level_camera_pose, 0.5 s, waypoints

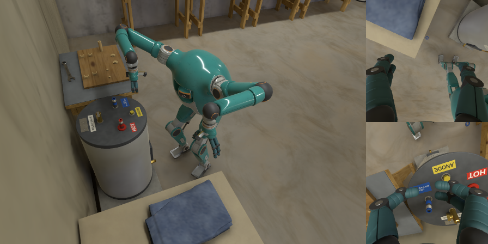R -277 1059 1287, -1 100 0, 12 0 -99, 27, tips 0 -23 129, 12 22 131, -12 22 130. L 141 971 764, 0 100 0, -70 0 71, 126, tips 0 75 145, 12 -74 147, -12 -74 147. Base. Camera 2001, 2 73 69, 100 -3 0
R431765572499600500512500401027t500500500i500500500m500500500 L535743441500600500430500571126t500500500i500500500m500500500 B500500500

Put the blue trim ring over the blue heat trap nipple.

R431765572499600500512500401028 B482568627
